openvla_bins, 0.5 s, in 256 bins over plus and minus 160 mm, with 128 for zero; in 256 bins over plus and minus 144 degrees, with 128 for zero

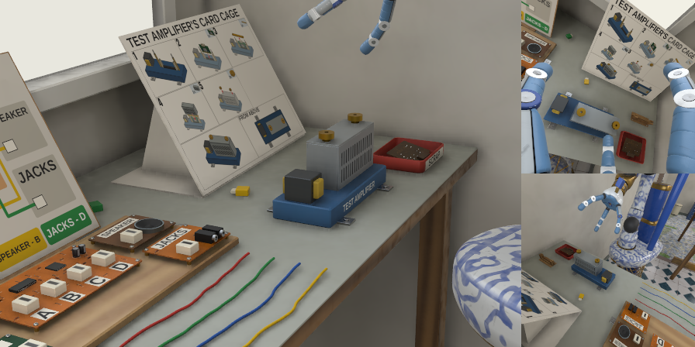R 107 -245 1326, -67 47 58, 50 -29 82, 142, tips 0 -82 146, 71 41 147, -71 41 146. Camera 503, -2 -95 -32

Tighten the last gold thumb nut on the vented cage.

done
